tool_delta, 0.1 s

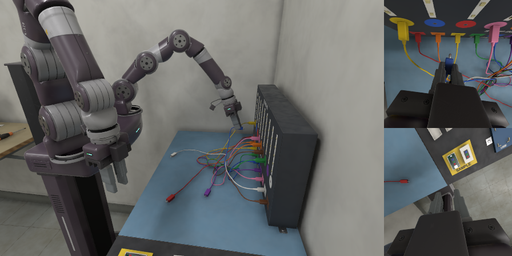R -199 331 432, 5 100 -2, -46 0 -89, 26. L 216 410 963, 34 93 -12, -33 0 -94, 15. Base. Camera 562, -1 40 92, 100 3 0

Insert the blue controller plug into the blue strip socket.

R500500500500500500500 L519472506505501489485 B500500500
